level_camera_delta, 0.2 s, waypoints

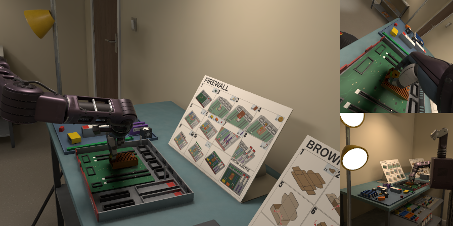R -163 496 946, 0 100 0, -38 0 93, 11, tips 13 24 104, 12 57 106, 5 37 56, -9 35 49, -18 34 45. Base. Camera 554, 1 34 94, 100 -4 0

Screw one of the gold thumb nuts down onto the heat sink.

R501500499500502500489t499504499i501493498m500500500r500500501l500500501
